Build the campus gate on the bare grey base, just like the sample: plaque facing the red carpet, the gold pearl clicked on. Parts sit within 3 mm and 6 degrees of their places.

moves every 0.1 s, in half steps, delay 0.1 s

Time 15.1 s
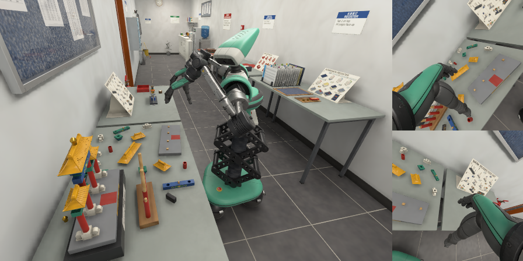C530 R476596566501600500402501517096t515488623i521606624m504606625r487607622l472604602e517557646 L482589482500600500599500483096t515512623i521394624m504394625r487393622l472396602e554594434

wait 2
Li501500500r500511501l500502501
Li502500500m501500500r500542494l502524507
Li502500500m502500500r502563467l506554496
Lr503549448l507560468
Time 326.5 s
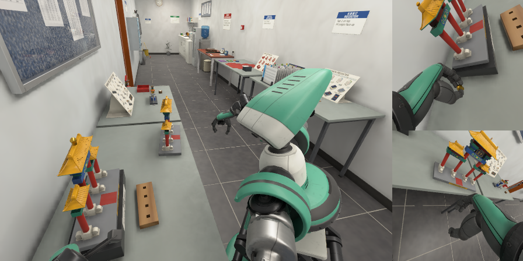C530 R542634486500600500408500538051t515514624i524580625m507580625r490541566l479539559e649587486 L431645314500600499572500431010t515466624i524442625m506441624r490458556l478459551e524603267

L581454568
L581456568
L578454570
L574454573e510500497
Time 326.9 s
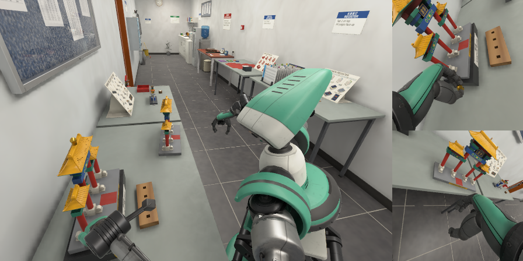C530 R542634486500600500408500538051t515514624i524580625m507580625r490541566l479539559e649587486 L448635328500600499572500431009t515466624i524442626m506441625r490457556l478458551e533599264

L561454582
L546454588
L527456596500502498500
L510456602
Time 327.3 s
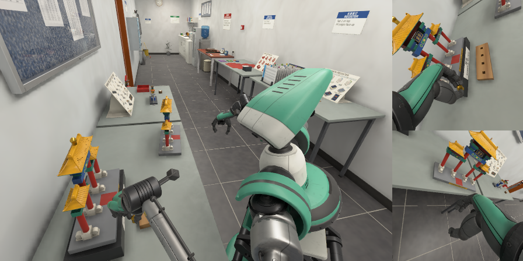C530 R542634486500600500408500538051t515514624i524580625m507580625r490541566l479539559e649587486 L460626344500600500572500431009t515466624i524442626m506441625r490457556l478458551e531600265

L494458606
L484460605
L480460604e379536601
L479460606e397518607
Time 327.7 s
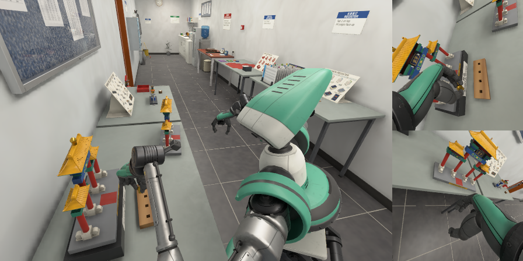C530 R541634486500600500408500538051t515514624i524580625m507580625r490541566l479539559e649587486 L458617365501600500572499430009t515466624i524442626m506441625r490457556l478458551e508609277

L479460606e412502610
L479462606e429492610
L479462606500502502500
L480460604
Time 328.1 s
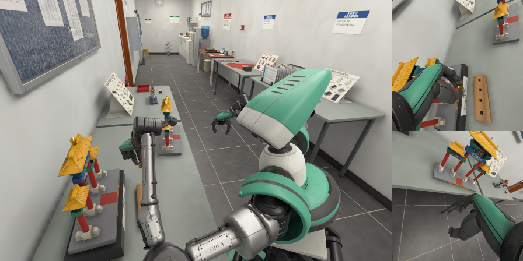C530 R541634486501600500408500538051t515514624i524580625m507580625r490541566l479539559e649587486 L454609387501600499572499430009t515466624i524442626m506441625r490457556l478458551e489610300

L481464596
L482468586
L485474573
L489480557
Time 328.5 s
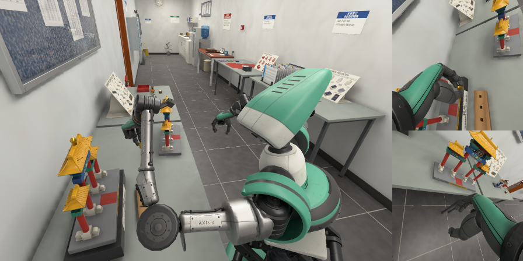C530 R542634487500600500408500538051t515514624i524580625m507580625r490541566l479539559e649587486 L451602407501600499571499430009t515466624i524442626m506441625r490457556l478458551e482605321

L492488531
Lt503484495i498510496m500506498
L500500500
hold
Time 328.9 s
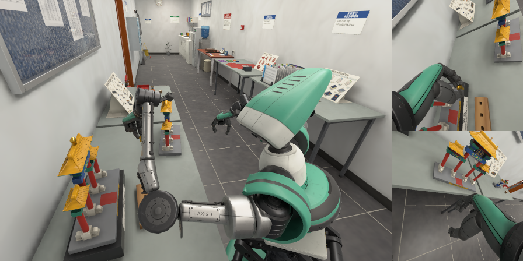C530 R542634487500600500408500538051t515514624i524580625m507580625r490541566l479539559e649587486 L450600412500600499571499430009t515466624i524442626m506441625r490457556l478458551e481602329

hold
B504494500
B510482500
B518469500
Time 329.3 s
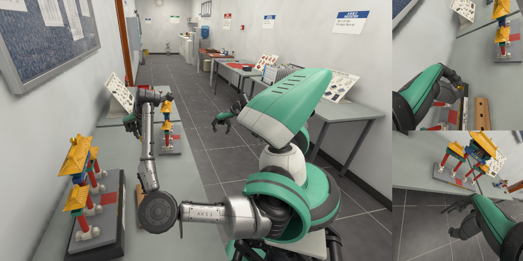C530 R541634487500600500408500538051t515514624i524580625m507580625r490541566l479539559e649587487 L450600413500600500571500430009t515466624i524442626m506441625r490457556l478458551e481602329

B524458500
B529451500
B531446500
B532445500
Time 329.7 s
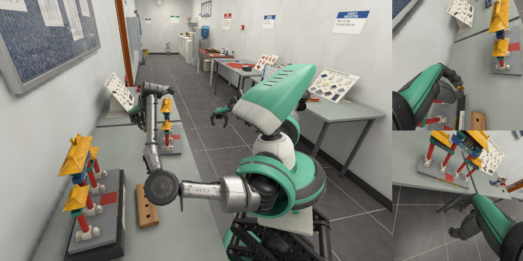C530 R540635509500600500408500538051t515514624i524580625m507580625r490541566l479539559e648587505 L449600435500600499571500430009t515466624i524442626m506441625r490457556l478458551e480602347

L500498498 B530447500
B527454500
B521463500
B515475500
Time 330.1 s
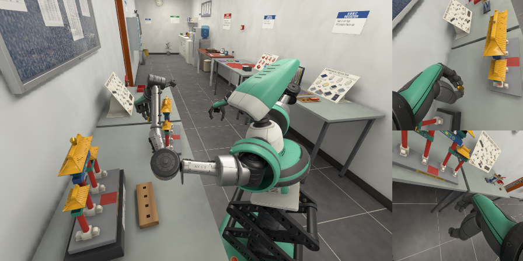C530 R539635533500600499408501538051t515514624i524580625m507580625r490541566l479539559e647587529 L448600459500600499571499430009t515466624i524442626m506441625r490457556l478458551e479602372

B507488500
hold
hold
hold
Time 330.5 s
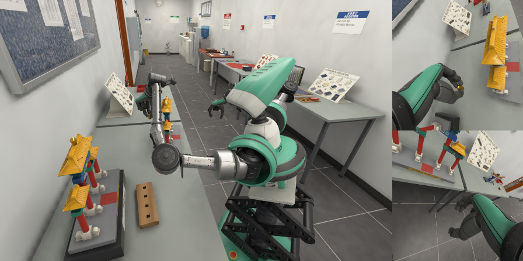C530 R539634537500600500408500538051t515514624i524580625m507580625r490541566l479539559e647587537 L447600463500600499571500430009t515466624i524442626m506441625r490457556l478458551e479602379

hold
hold
hold
hold
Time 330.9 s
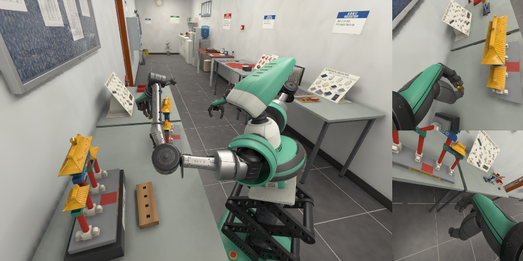C530 R539635538500600500408501538051t515514624i524580625m507580625r490541566l479539559e647587537 L447600464500600499571500430009t515466624i524442626m506441625r490457556l478458551e479602379

hold
hold
hold
L507490523
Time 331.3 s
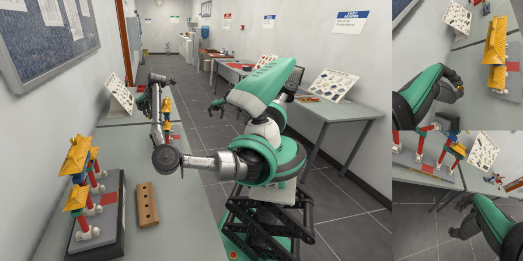C530 R539634537500600500408500538051t515514624i524580625m507580625r490541566l479539559e647587537 L447600463500600499571500430009t515466624i524442626m506441625r490457556l478458551e479602379

L515480546
L522470569
L525464581
L528460590
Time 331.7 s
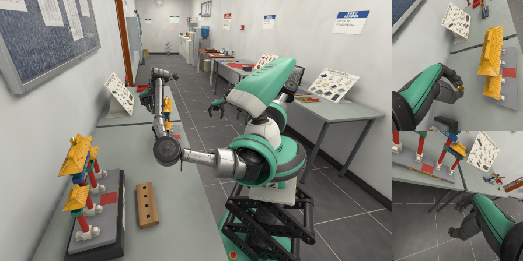C530 R539634537500600500408500538051t515514624i524580625m507580625r490541566l479539559e647587537 L450596473500600499571499430009t515466624i524442626m506441625r490457556l478458551e479599387

L527460594500500500500
L527460594
L527462594
L528468588502500500500
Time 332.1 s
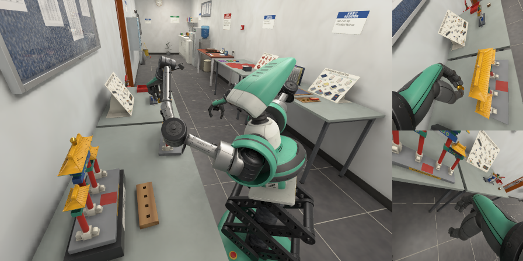C530 R539634537501600500408500538051t515514624i524580625m507580625r490541566l479539559e647587537 L456588492501600499571498430009t515466624i524442626m506441625r490457556l478458551e484590405

L527478582t503485495i498511496m500506497
L520494567
L514508552
L507520529e505502511
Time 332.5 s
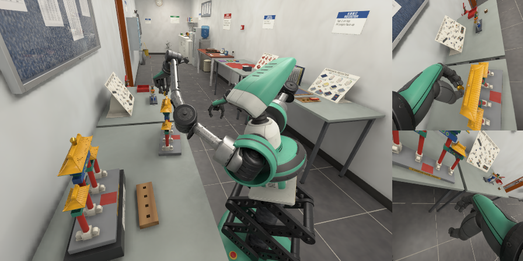C530 R539634537500600500408500538051t515514624i524580625m507580625r490541566l479539559e647587537 L461585508501600499571498430009t515466624i524442626m506441625r490457556l478458551e493583420

L503524512
L500518500
hold
hold
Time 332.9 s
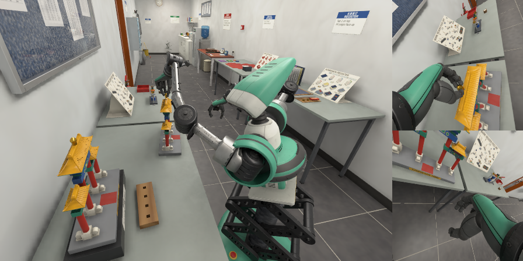C530 R539634537500600500408500538051t515514624i524580625m507580625r490541566l479539559e647587537 L462589510501600499571499430009t515466624i524442626m506441625r490457556l478458551e493584422

L502498500
hold
L500502502
L500506502
L502508502
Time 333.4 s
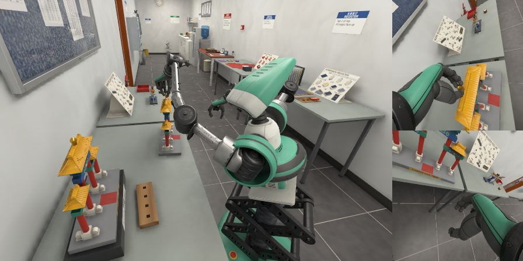C530 R539634537500600500408500538051t515514624i524580625m507580625r490541566l479539559e647587537 L462589511501600500571499430009t515466624i524442626m506441625r490457556l478458551e493585422

L502510500
L500510500
L500510498
L500508498
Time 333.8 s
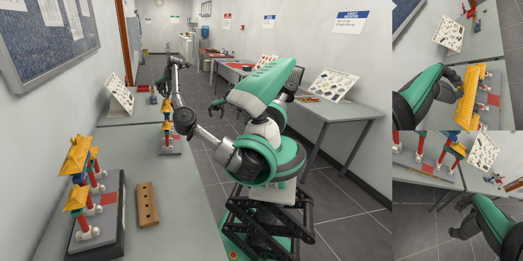C530 R539634537500600500408500538051t515514624i524580625m507580625r490541566l479539559e647587537 L462592511501600500571499430009t515466624i524442626m506441625r490457556l478458551e492586421

L500508500
L500506500
hold
hold
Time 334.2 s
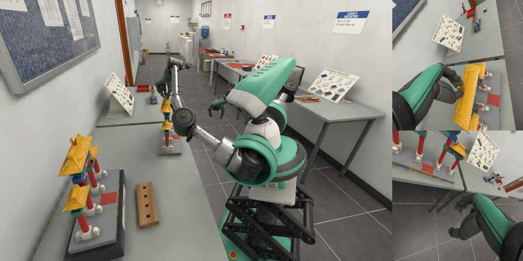C530 R539634537500600500408500538051t515514624i524580625m507580625r490541566l479539559e647587537 L462593511501600500571499430009t515466624i524442625m506441625r490457556l478458551e492587421

hold
L500500500t501492498i499506498m500503499
L500498500t501500500i500500501m500501500
L500488500t500501500i500499500m500499500
L498478498t500501500i500498500m500498500
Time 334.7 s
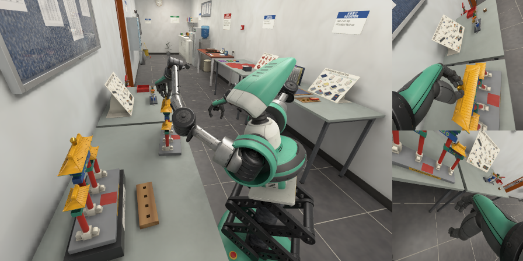C530 R539634537500600500408500538051t515514624i524580625m507580625r490541566l479539559e647587537 L462593511501600500571499430012t516468625i524441626m506441625r490457556l478458551e492587421

L498472498t500501499i500498499m500497499
L500476498t500502500i500497500m500497500
L500486500t500504500i500495500m500496500r500502503l501502502
Lt500503500r500503504l501502503
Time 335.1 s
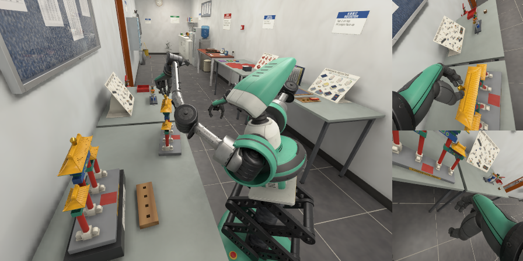C530 R539634537500600500408500538051t515514624i524580625m507580625r490541566l479539559e647587537 L462588511501600499571499430017t515470624i524438626m506437625r490457556l478458551e494584422

Lr500500505l500502505
Lt500496500i500505500m500502501r500501508l500501506
Lt500495500i500506499m500504500
Lt500495500i500507499m500504500
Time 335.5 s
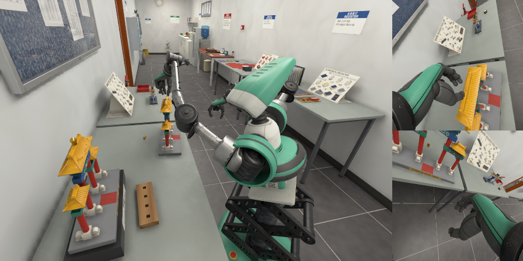C530 R539634537500600500408500538051t515514624i524580625m507580625r490541566l479539559e647587537 L461588511501600500571499430018t515470624i524438626m506436625r490460564l478461558e494584423

Lt500496500i500506500m500505500
Lt500496500m500504500
Lt500496500i499505500m500505500
Lt499496500i499505500m500505500
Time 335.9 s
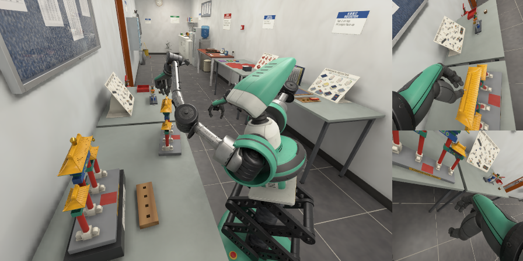C530 R539634537500600500408500538051t515514624i524580625m507580625r490541566l479539559e647587537 L461588511501600500571499430007t516465624i524444626m506441625r490460566l478461559e494584423

Lt499496500i500504500m500505500
Lt500496500m500505500
Lt500495500
Lt501492497i499505498m500504498r500500499
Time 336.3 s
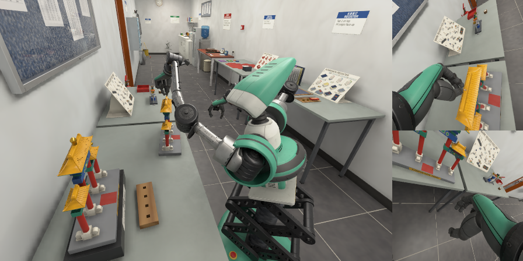C530 R539634537500600500408500538051t515514624i524580625m507580625r490541566l479539559e647587537 L461588511501600500571499430000t515460624i524449626m506448625r490460566l478461559e494584423

Lt502480492i497510496m499509495r500500497l501499498
Lt503478490i496511495m499511494
Lt502488495i498506497m499506497r500500497l501499497
Lt501497499i500502499m499501500r500500497
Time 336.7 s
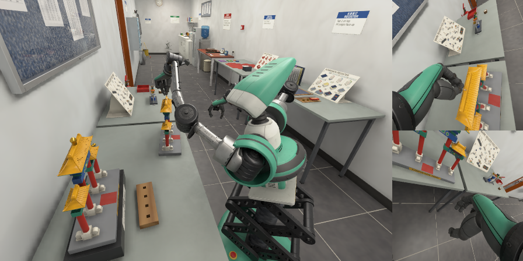C530 R539634537500600500408500538051t515514624i524580625m507580625r490541566l479539559e647587537 L461588511501600500571499430000t515456623i523450625m507450624r490460564l479460557e494584423

Lt500499499i501501499m499500500r500500497l500500498
Lt500499499i500501500r500500497l500500498
Lr500499498
L502506498
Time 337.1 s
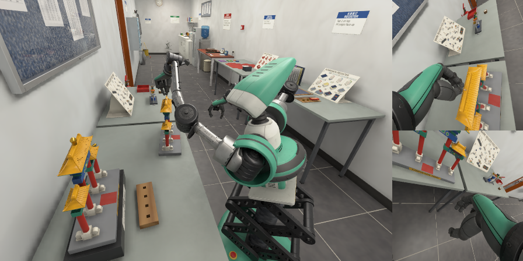C530 R539634537500600500408500538051t515514624i524580625m507580625r490541566l479539559e647587537 L461588511501600500571499430000t515458623i524449626m506449625r490460560l479460554e494584423

L504514498i499502499r500499500
L502518498l500500501
L500516500
L500514500
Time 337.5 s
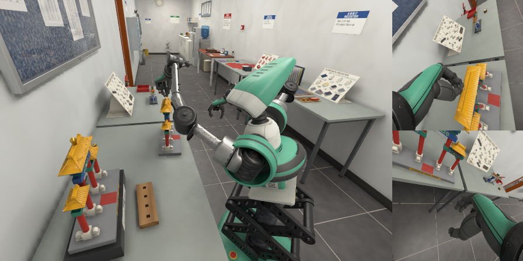C530 R539634537500600500408500538051t515514624i524580625m507580625r490541566l479539559e647587537 L462590510501600500571499430000t515458623i524450625m506449625r490459560l479460554e493585422

L500514500
L500514500
L500514498
L500514498
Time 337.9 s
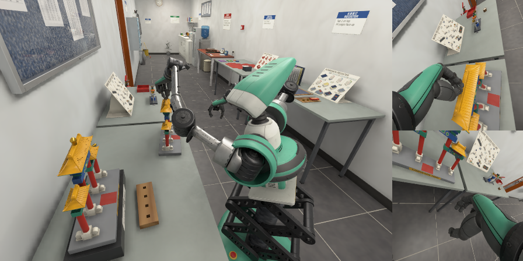C530 R539634537500600500408500538051t515514624i524580625m507580625r490541566l479539559e647587537 L462593511501600500571499430000t515458623i524450625m506449625r490459560l478460555e491588421

L500514500t500497500i499505499
Lt501495499i499505499m500502499r500500501
L500510502r500500502l501500501
Lt501494498i499503499m500502499
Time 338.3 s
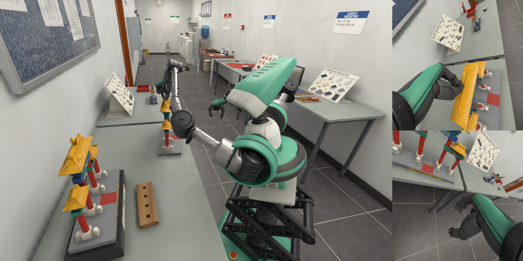C530 R539634537500600500408500538051t515514624i524580625m507580625r490541566l479539559e647587537 L462595510500600500571500430000t515456623i523453625m506451624r490459561l478460555e490589420

Lt501493498i499503499
L500502502i499504499m500503499
L498478502t502491497
L498450504t502490496i498506498m499504498r500500499
L502450502t502491496i498503498
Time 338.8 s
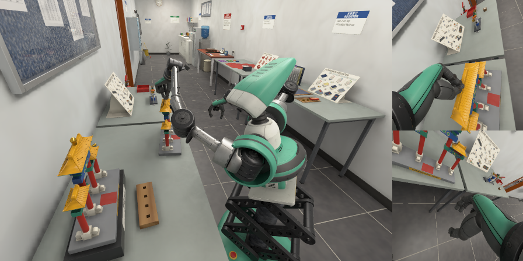C530 R539635537501600500408501538051t515514624i524580625m507580625r490541566l479539559e647587537 L461593510501600500571499430000t514456623i524452625m506451624r490459562l479460556e491588421

L504476500500500502500t502493497i498503498m500503498
L500496498t502490496i498503498m500505498
Lt503485494i498505497m500507496l500500499
Lt503484494r499499499
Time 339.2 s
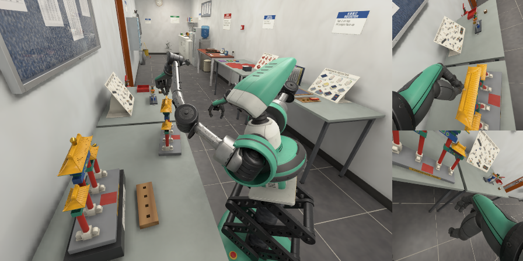C530 R539634537500600500408500538051t515514624i524580625m507580625r490541566l479539559e647587537 L462588511500600499571499430000t514456623i523453624m506450625r490459561l479460556e494584423

Lt503483493i498506497m499508496l500500499
L502502500t503485494i499505498m499506497r500499498l500499498
L502510500t502495498i501500500m499502499r500499497
L500516500t501500499i502497500m499499500l500499498
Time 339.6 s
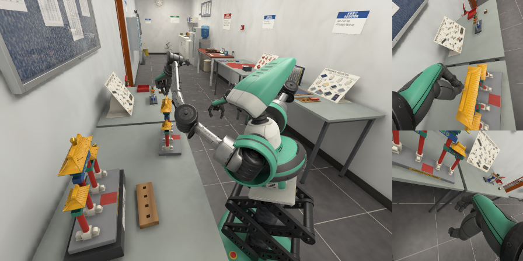C530 R539634537500600500408500538051t515514624i524580625m507580625r490541566l479539559e647587537 L462588511500600499571500430000t514456623i523453624m506450625r490458559l478459554e494584423

L498516500i501497501r500500499l501500500
L498514500r500501502l501501501
L502514500
L502514498l500501501
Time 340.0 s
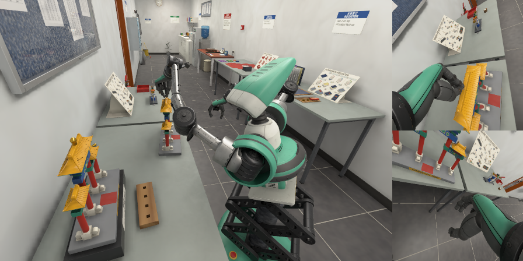C530 R539634537500600500408500538051t515514624i524580625m507580625r490541566l479539559e647587537 L462591511500600499571500430000t514457623i524452625m505449625r490458559l479459554e493586422

L500516498i501498500l500500501
L500514500
L500514500
L500512500i501500500
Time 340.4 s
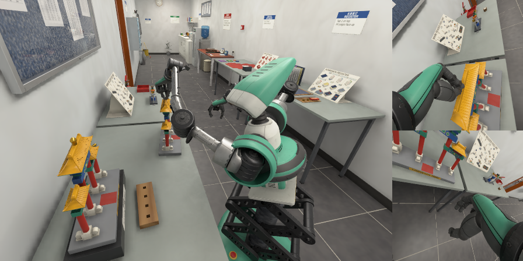C530 R539634537500600500408500538051t515514624i524580625m507580625r490541566l479539559e647587537 L462594511500600500571500430000t513457623i524453625m505449625r490459560l479460555e491589421

L500510500t502496499i500502500m500502500r500500501l500500501
Lt502494499m500502500r500500502
Lt502493498i499502499m500502499
Lt503492498i498503499m500502499
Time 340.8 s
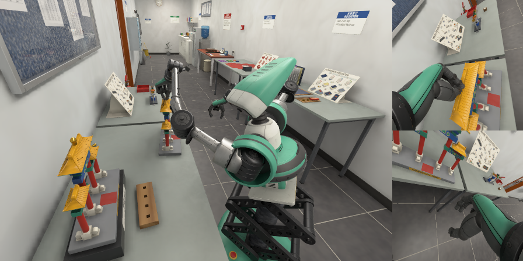C530 R539634537500600500408500538051t515514624i524580625m507580625r490541566l479539559e647587537 L462595511500600500571500430000t513457623i525453624m505451624r490459561l478460556e491589420

L498492502500500498500t503492497i498504498
L498462502t503491497i498505498m500504498r500500499
L500446502t503489497i497506498m500505498
L502460500t502488496i497504498m500506497l501500499
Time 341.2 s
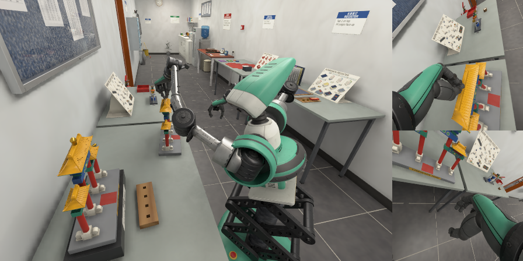C530 R539635537501600500408501538051t515514624i524580625m507580625r490541566l479539559e647587537 L461591511501600500571499430000t514455623i524453625m505450625r490459561l478460556e492588422

Lr500500499
Lt503491496i499503498m501505497
Lt503489496i499504498m500507497
Lt503487495m500507496
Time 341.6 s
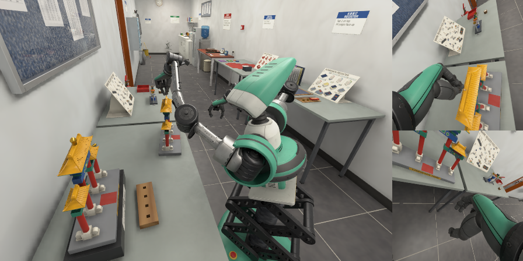C530 R539634537500600500408500538051t515514624i524580625m507580625r490541566l479539559e647587537 L461588511501600500571499430000t514456623i523453625m506449625r490459560l479460555e494584423

Lt503488495
Lt503489496i499503498m500506497
Lt501495498i500500499m499503499r500499497l500500498
Lt500501500i501497501m499500500
Lt500502500r500500499l500500499
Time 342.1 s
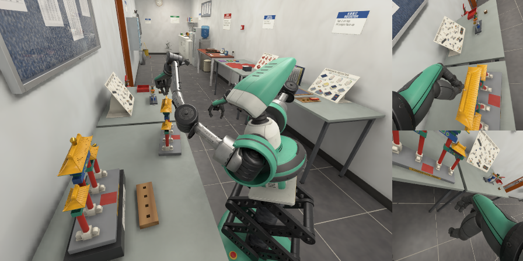C530 R539634537500600500408500538051t515514624i524580625m507580625r490541566l479539559e647587537 L461588511501600500571499430000t514456623i523453624m506450625r490459560l479460555e494584423

Lt500500499i501497501r500501502l500500502
Lt500499499r500501503
L502506498i501498500
L502512498
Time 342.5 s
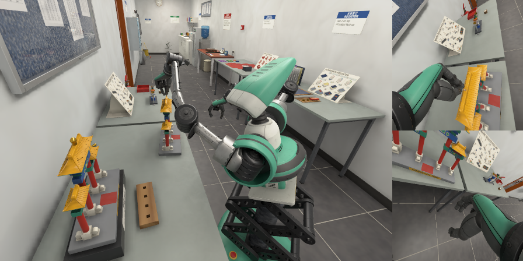C530 R539634537500600500408500538051t515514624i524580625m507580625r490541566l479539559e647587537 L461588511501600500571499430000t513457623i524452625m505449625r490459561l478460555e494584423

L502518498
L500516498
L500514498
L500514500
